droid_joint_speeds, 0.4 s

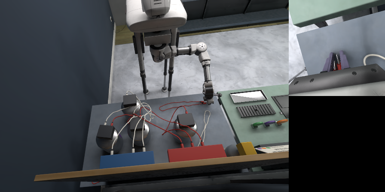R joints -97 91 114 101 -68 -68 -101, 558 438 754, 0 30 -96, 100 -1 0, 19. Torso joints 644. Base. Camera 1147 -115 1910, -54 -3 -84, 8 99 -9

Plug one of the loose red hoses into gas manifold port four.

[0.00, 0.00, 0.00, 0.00, 0.00, 0.00, 0.00, 1.00, 0.000, 0.000, 0.000, 0.000]
